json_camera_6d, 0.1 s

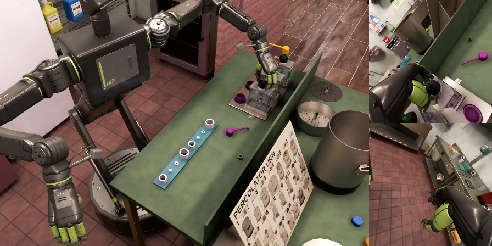R -274 271 848, 1 69 72, 30 69 -66, 50, tips 15 14 124, 21 79 125, 4 80 125, -12 80 122, -27 82 109. L 348 -176 1415, 1 69 73, -52 -61 59, 46, tips 15 -16 125, 24 -77 126, 7 -77 125, -10 -40 66, -21 -38 59. Base. Camera 1066, -1 -69 -73
{"right": {"position": [-0.274, 0.271, 0.848], "rotation": [0.952, -0.227, 0.204, 0.305, 0.685, -0.661], "gripper": 0.050, "thumb": [0.015, 0.014, 0.124], "index": [0.021, 0.079, 0.125], "middle": [0.004, 0.080, 0.125], "ring": [-0.012, 0.080, 0.122], "little": [-0.027, 0.082, 0.109]}, "left": {"position": [0.348, -0.176, 1.415], "rotation": [-0.852, 0.389, -0.351, -0.524, -0.613, 0.591], "gripper": 0.046, "thumb": [0.015, -0.016, 0.125], "index": [0.024, -0.077, 0.126], "middle": [0.007, -0.077, 0.125], "ring": [-0.010, -0.040, 0.066], "little": [-0.021, -0.038, 0.059]}, "base": [0.000, 0.000, 0.000]}

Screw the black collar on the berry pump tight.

{"right": {"position": [-0.274, 0.272, 0.848], "rotation": [0.952, -0.226, 0.204, 0.305, 0.686, -0.661], "gripper": 0.051, "thumb": [0.015, 0.015, 0.124], "index": [0.021, 0.080, 0.125], "middle": [0.004, 0.079, 0.125], "ring": [-0.012, 0.081, 0.122], "little": [-0.027, 0.082, 0.109]}, "left": {"position": [0.347, -0.176, 1.416], "rotation": [-0.655, 0.556, -0.512, -0.756, -0.471, 0.455], "gripper": 0.046, "thumb": [0.015, -0.017, 0.125], "index": [0.023, -0.077, 0.126], "middle": [0.006, -0.077, 0.125], "ring": [-0.010, -0.040, 0.066], "little": [-0.021, -0.039, 0.060]}, "base": [0.000, 0.000, 0.000]}
